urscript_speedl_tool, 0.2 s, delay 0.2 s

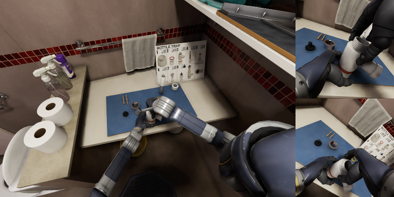R 19 591 362, -1 100 0, -26 0 97, 52, tips 15 13 125, 24 79 125, 6 80 125, -10 42 56, -22 41 51. L 22 681 360, 73 55 40, 48 0 -88, 67, tips 15 -6 124, 24 -87 125, 7 -88 125, -10 -40 66, -21 -39 59. Base. Head -14 52. Camera 1520, 0 79 61, 100 0 0

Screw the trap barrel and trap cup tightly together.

speedl(in_tool([0.001, -0.004, 0.003, 0.03, 0.04, -1.84]), a=5) # right
rq_move(156) # right
set_thumb([0.000, 0.000, 0.000]) # right
set_index([0.000, 0.000, 0.000]) # right
set_middle([0.000, 0.000, 0.000]) # right
set_ring([0.000, 0.000, 0.000]) # right
set_little([0.000, 0.000, 0.000]) # right
speedl(in_tool([0.000, -0.001, 0.002, 0.00, 0.00, 0.00]), a=5) # left
rq_move(77) # left
set_thumb([0.000, 0.000, 0.000]) # left
set_index([0.000, 0.000, 0.000]) # left
set_middle([0.000, 0.000, 0.000]) # left
set_ring([0.000, 0.000, 0.000]) # left
set_little([0.000, 0.000, 0.000]) # left
set_base([0.000, 0.000, 0.00])
set_head([0.00, 0.00])
